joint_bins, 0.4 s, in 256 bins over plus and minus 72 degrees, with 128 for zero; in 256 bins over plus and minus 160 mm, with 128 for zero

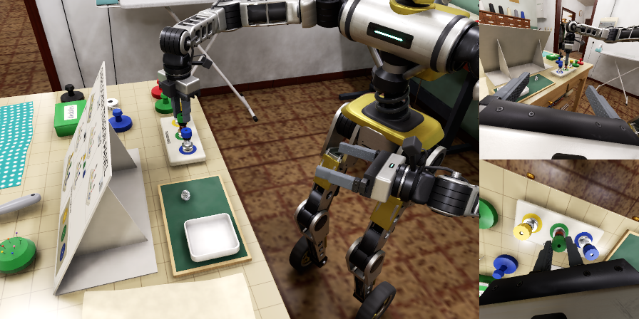R joints 74 54 -70 85 -100 95 -159, 495 -331 88, 0 0 -100, -13 99 0, 26. L joints 12 29 -1 111 -75 68 -64, 433 121 181, 27 -96 -7, -96 -25 -14, 110. Torso joints 447. Base. Camera 973 441 656, -52 -58 -63, -75 66 2

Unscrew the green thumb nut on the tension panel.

129 128 127 128 129 127 190 96 128 128 128 128 128 128 128 255 129 128 128 128
